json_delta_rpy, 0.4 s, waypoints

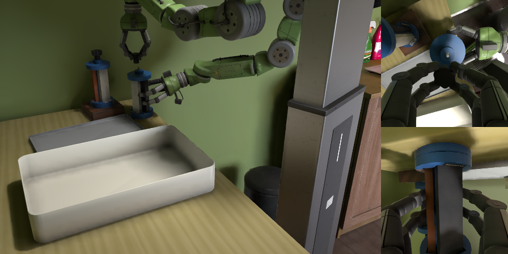R 536 162 79, 53 79 -31, -83 55 0, 46, tips 19 -32 146, 18 30 146, -18 32 146, -18 -31 146. L 527 187 243, 0 1 -100, -68 -73 -1, 15, tips 19 16 145, 18 -15 145, -18 -15 145, -18 16 146. Base. Camera -529 1033 580, 62 -66 -42, -73 -68 0

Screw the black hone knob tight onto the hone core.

{"right": {"position": {"x": 0.0, "y": 0.5, "z": 0.6}, "rotation": {"roll": -0.2, "pitch": 0.2, "yaw": -0.1}, "grip": 0.25, "thumb": {"thumb_x": -0.1, "thumb_y": 19.9, "thumb_z": -5.9}, "index": {"index_x": 0.0, "index_y": -30.6, "index_z": -11.5}, "middle": {"middle_x": 0.0, "middle_y": -30.6, "middle_z": -9.5}, "ring": {"ring_x": 0.0, "ring_y": 30.3, "ring_z": -10.3}}, "left": {"position": {"x": 1.2, "y": -12.0, "z": -0.9}, "rotation": {"roll": -0.4, "pitch": -0.1, "yaw": 1.5}, "grip": 0.01, "thumb": {"thumb_x": -1.0, "thumb_y": -9.0, "thumb_z": -3.0}, "index": {"index_x": 1.0, "index_y": 15.0, "index_z": -6.0}, "middle": {"middle_x": 1.0, "middle_y": 15.0, "middle_z": -6.0}, "ring": {"ring_x": 1.0, "ring_y": -17.0, "ring_z": -7.0}}, "base": {"forward": 0.3, "left": -0.1, "turn_left": 0.0}}
